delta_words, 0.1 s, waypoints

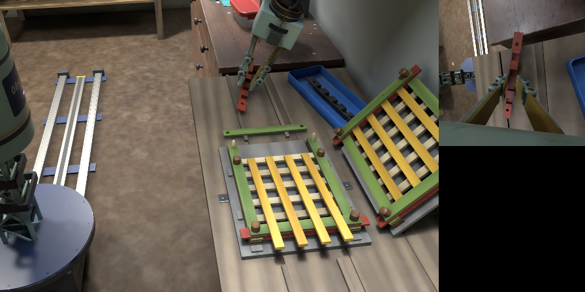R 83 682 1156, -36 93 11, 92 37 -12, 23. Camera 706, 0 63 78, 100 1 0

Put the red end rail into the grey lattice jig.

R left 2 up 6 tipnear 1 tipright 2 close 23
